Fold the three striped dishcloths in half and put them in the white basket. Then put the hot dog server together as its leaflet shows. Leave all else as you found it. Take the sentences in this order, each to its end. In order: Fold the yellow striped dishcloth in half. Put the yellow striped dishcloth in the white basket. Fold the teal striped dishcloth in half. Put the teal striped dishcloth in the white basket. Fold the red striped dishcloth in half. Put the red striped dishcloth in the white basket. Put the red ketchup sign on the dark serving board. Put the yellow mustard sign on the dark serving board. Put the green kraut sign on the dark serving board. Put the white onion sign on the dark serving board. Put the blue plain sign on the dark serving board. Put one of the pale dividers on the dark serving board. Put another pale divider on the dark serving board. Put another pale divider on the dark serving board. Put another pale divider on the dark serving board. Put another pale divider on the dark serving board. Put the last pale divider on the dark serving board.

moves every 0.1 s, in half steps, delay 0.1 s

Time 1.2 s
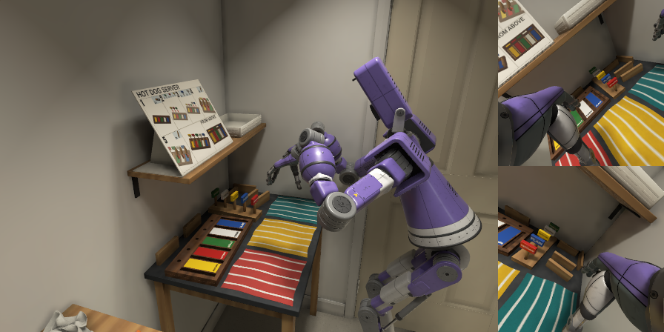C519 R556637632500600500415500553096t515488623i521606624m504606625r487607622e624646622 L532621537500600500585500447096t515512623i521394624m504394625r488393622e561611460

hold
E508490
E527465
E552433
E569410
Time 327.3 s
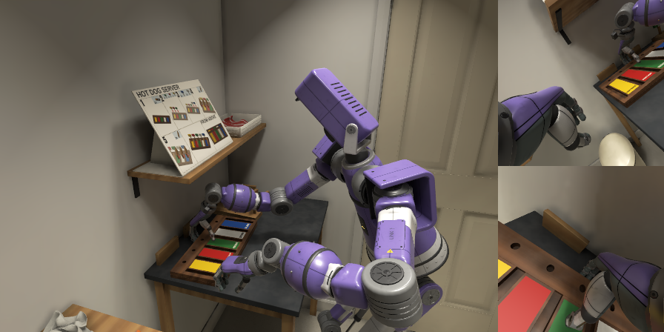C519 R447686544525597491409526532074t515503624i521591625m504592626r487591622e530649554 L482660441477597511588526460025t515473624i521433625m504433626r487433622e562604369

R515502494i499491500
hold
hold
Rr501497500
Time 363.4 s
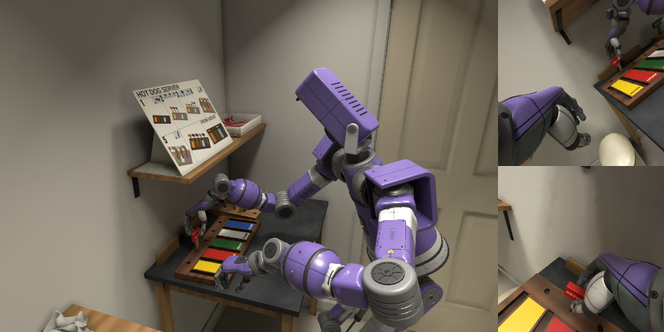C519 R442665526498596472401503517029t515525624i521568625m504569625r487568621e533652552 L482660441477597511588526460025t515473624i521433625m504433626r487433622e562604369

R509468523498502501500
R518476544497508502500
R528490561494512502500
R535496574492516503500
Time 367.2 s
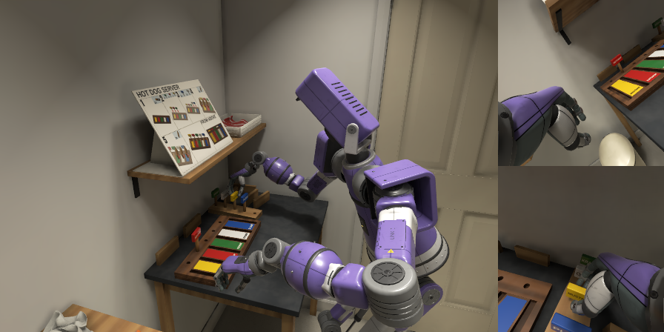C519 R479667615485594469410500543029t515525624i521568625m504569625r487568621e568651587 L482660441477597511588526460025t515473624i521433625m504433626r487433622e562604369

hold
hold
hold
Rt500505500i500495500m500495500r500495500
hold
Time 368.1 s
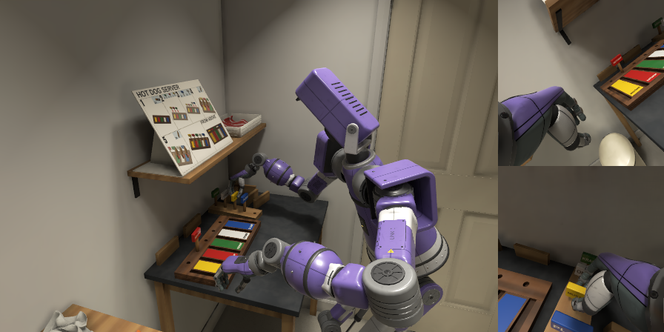C519 R479669615485594469410500543015t515531624i521560626m504561625r487561622e568651587 L482660441477597511588526460025t515473624i521433625m504433626r487433622e562604369

Rt500504500i500494500m500495500r500495500
Rt500499500i500499500m500495500r500495500
Rt501507498i500495498m500499499r500494500
Rt502520493i499489495m500497497r501498499
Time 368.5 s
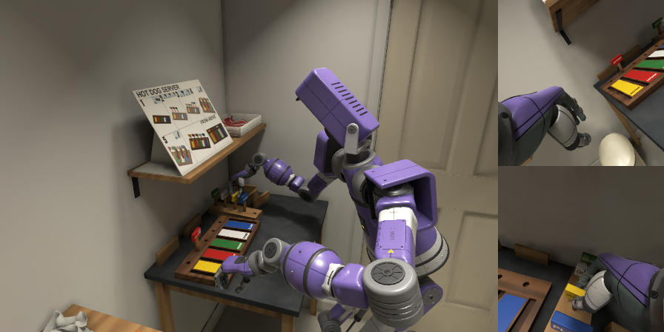C519 R479668615485594469410500543012t515530625i521557626m504556626r487555622e568651587 L482660441477597511588526460025t515473624i521433625m504433626r487433622e562604369

Rt503531487i499484493m500494496r501497499
Rt503532486i499482492m501493497r501496498
Rm501493497
hold
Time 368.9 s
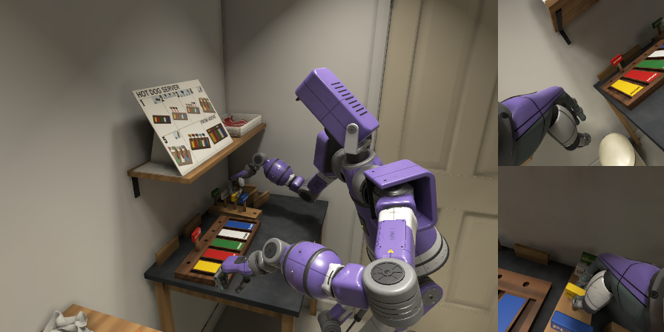C519 R478669615485594469410500543009t516533624i524556626m504556625r487555622e568651587 L482660441477597511588526460025t515473624i521433625m504433626r487433622e562604369

hold
hold
R499498498
R500494500
R500488500
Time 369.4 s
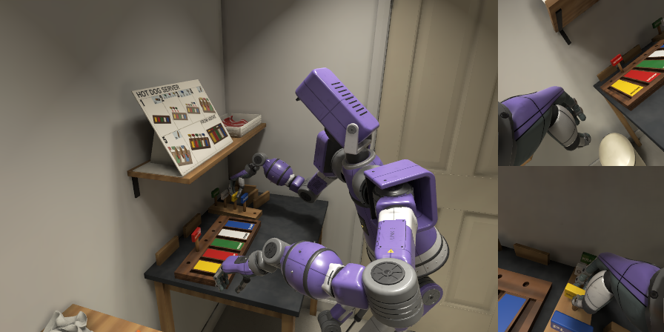C519 R478668615485594469410500543009t516532624i526555625m505556624r487555622e568651587 L482660441477597511588526460025t515473624i521433625m504433626r487433622e562604369

R500484500
R500484500i494482492r501495498
R500482500
R500482500
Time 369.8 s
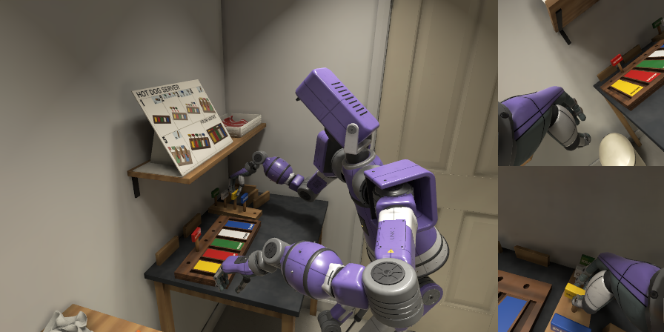C519 R478665615485594469410500543009t516533624i521557626m505556625r488555622e567650588 L482660441477597511588526460025t515473624i521433625m504433626r487433622e562604369

R500482500
R500486500e493498500
R500488500e492498499
R500492500
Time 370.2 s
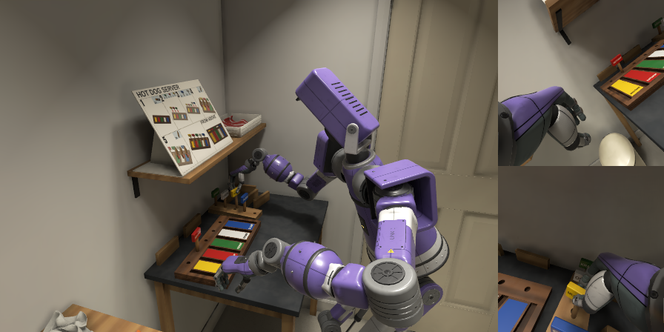C519 R478662615485594469410500543008t516534624i518558626m504556624r488553621e566649589 L482660441477597511588526460025t515473624i521433625m504433626r487433622e562604369

R500494500
R500496500t502529488i501479491m500494498
R500498500
hold
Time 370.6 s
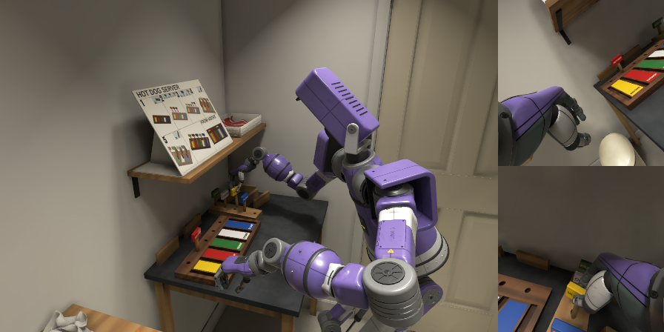C519 R478660615485594469410500543008t516534624i518558626m504556625r488553621e566649589 L482660441477597511588526460025t515473624i521433625m504433626r487433622e562604369

hold
R496500488502498499500
R491500474502496499500
R487498460500494500500
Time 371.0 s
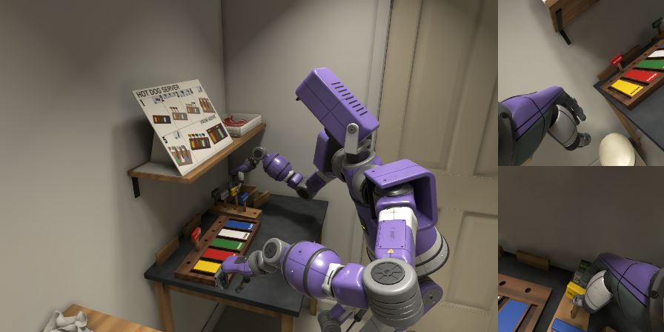C519 R478661614486594469409500542008t516534624i518558626m504556625r488553621e566649589 L482660441477597511588526460025t515473624i521433625m504433626r487433622e562604369

R485498449500492500500
R483496443500492500500
R482498439500492500500
R482498436500492500500
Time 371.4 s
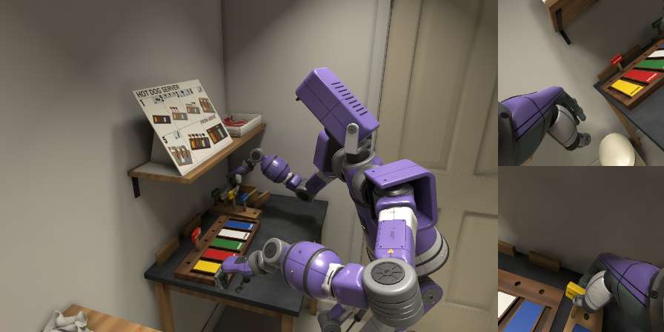C519 R475660602488594469407500537008t516534624i518558626m504556625r488553621e564651586 L482660441477597511588526460025t515473624i521433625m504433626r487433622e562604369

R482500436500494500500
R484500438498494501500t501529487i501478490
R485500436
R487500435500496500500
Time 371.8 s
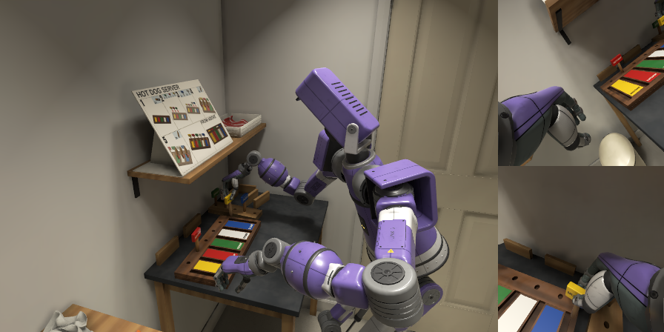C519 R471660590489594468406500533008t516534624i520558626m504556625r488553621e562653583 L482660441477597511588526460025t515473624i521433625m504433626r487433622e562604369

R490500436500496500500i497480491
R488500434498494501500
R488500434
R488500434499496498500t502528488i503478490
